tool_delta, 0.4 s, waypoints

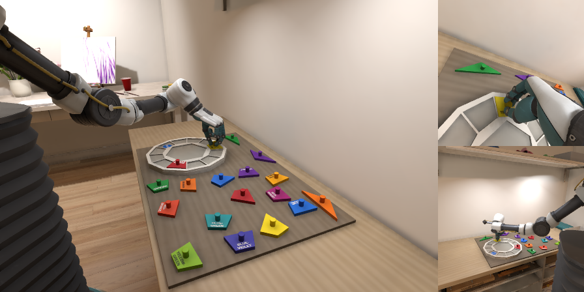R -30 360 883, 2 100 0, 100 -2 -9, 6, tips 15 35 125, 25 56 127, 6 56 126, -10 40 64, -21 39 58. Base. Camera 407, -1 39 92, 100 3 0

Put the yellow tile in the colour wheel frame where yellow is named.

R500500489500500500519t500492500i499511499m500511499r500500501l500500501 B500500500
